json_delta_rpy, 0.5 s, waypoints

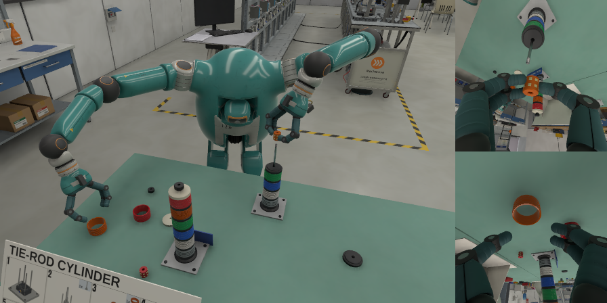R 627 -454 73, 20 37 -91, -87 49 1, 60, tips 0 -39 138, 12 38 138, -12 38 139. L 533 103 293, 14 -42 -90, 87 48 -8, 15, tips 0 18 129, 12 -15 130, -12 -14 130. Base. Camera 1316 -42 746, -84 0 -54, 0 100 1

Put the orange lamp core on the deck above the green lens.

{"right": {"position": {"x": 3.4, "y": -8.3, "z": -14.8}, "rotation": {"roll": -0.2, "pitch": -0.2, "yaw": -0.2}, "thumb": {"thumb_x": 0.0, "thumb_y": -0.1, "thumb_z": 0.0}, "index": {"index_x": 0.0, "index_y": -0.1, "index_z": 0.1}, "middle": {"middle_x": 0.0, "middle_y": 0.1, "middle_z": -0.1}}, "left": {"position": {"x": -15.2, "y": 4.0, "z": 0.2}, "rotation": {"roll": 0.4, "pitch": 0.7, "yaw": 1.5}, "grip": 0.00, "thumb": {"thumb_x": 0.0, "thumb_y": -4.0, "thumb_z": -1.0}, "index": {"index_x": 0.0, "index_y": 5.0, "index_z": -2.0}, "middle": {"middle_x": 0.0, "middle_y": 3.2, "middle_z": -1.0}}}
